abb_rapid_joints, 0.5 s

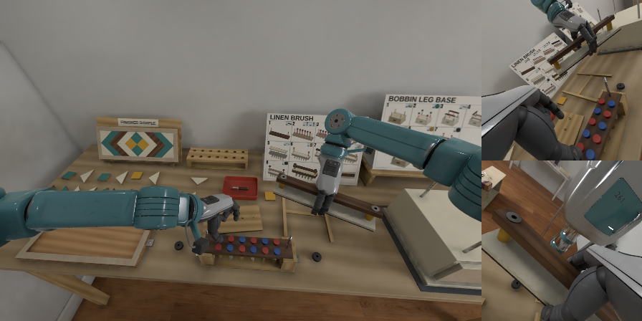R joints 86 29 -93 61 117 -101 -123, 468 -208 969, -1 -1 -100, -91 40 0, 50, tips 16 14 124, 21 79 126, 5 80 125. L joints 69 45 -88 130 36 -59 66, 381 51 961, -7 -20 -98, -86 51 -4, 34, tips 15 -13 125, 16 -81 125, 6 -43 74. Torso joints 362. Base. Camera 134 4 1424, 74 4 -67, 5 -100 0
T_ROB_R: MoveAbsJ [85.9,28.6,-93.3,61.4,117.4,-100.6,-122.6], vmax, fine, tool0;
T_ROB_R: g_MoveTo 50.3;
T_ROB_R: Set_thumb [16.2,14.1,124.3];
T_ROB_R: Set_index [21.3,79.2,125.6];
T_ROB_R: Set_middle [4.6,79.7,125.2];
T_ROB_L: MoveAbsJ [68.5,44.6,-87.7,129.9,35.9,-59.2,66.2], vmax, fine, tool0;
T_ROB_L: g_MoveTo 34.5;
T_ROB_L: Set_thumb [15.3,-12.9,124.6];
T_ROB_L: Set_index [15.5,-81.4,125.4];
T_ROB_L: Set_middle [6.2,-43.3,74.2];
Set_torso [362.0];
Set_base [0.0,0.0,0.0];

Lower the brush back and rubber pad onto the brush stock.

T_ROB_R: MoveAbsJ [84.9,25.8,-93.1,73.6,115.3,-99.2,-118.9], vmax, fine, tool0;
T_ROB_R: g_MoveTo 35.6;
T_ROB_R: Set_thumb [18.2,37.8,120.4];
T_ROB_R: Set_index [20.2,64.7,123.3];
T_ROB_R: Set_middle [3.8,72.8,123.8];
T_ROB_L: MoveAbsJ [49.9,64.1,-77.7,133.3,20.9,-43.5,98.7], vmax, fine, tool0;
T_ROB_L: g_MoveTo 46.8;
T_ROB_L: Set_thumb [15.3,-4.3,124.5];
T_ROB_L: Set_index [15.6,-89.1,125.3];
T_ROB_L: Set_middle [6.1,-43.3,73.5];
Set_base [0.0,0.1,0.0];
